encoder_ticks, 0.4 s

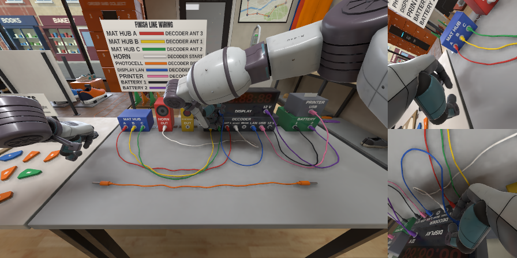R joints 150 13 -122 91 77 -102 -43, 814 -139 119, 41 -91 -2, 4 4 -100, 7, tips 25 39 133, 26 78 135, 9 55 86. L joints 146 83 -106 134 48 -80 49, 630 422 59, 8 37 -92, -100 0 -9, 6, tips 24 -39 133, 26 -77 135, 8 -54 93. Torso joints 275. Base. Head 0 33. Camera 268 0 394, 84 0 -55, 0 -100 0
3758,2200,663,3083,2921,891,1562,7,25,39,133,26,78,135,9,55,86,3708,2989,841,3578,2598,1137,2603,6,24,-39,133,26,-77,135,8,-54,93,275,0,0,2048,2048,2424

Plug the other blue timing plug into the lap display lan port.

3757,2198,663,3081,2924,886,1562,6,24,40,133,26,76,135,9,55,92,3707,2989,841,3578,2598,1137,2603,6,24,-39,133,26,-77,135,8,-54,93,275,0,0,2048,2048,2424
